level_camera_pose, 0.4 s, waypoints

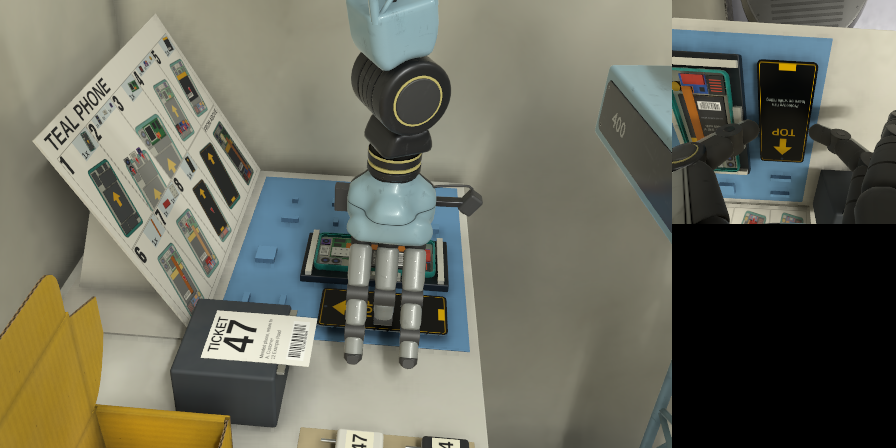R 70 578 717, 0 100 2, -10 2 -100, 61, tips 0 -43 167, 30 125 157, 0 41 169, -30 125 157. Camera 618, 1 55 83, 100 -2 0
R518644429500600502490502400061t500500500i500500500m500500500r500500500

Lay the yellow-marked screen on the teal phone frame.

R517649429500600501490501400061
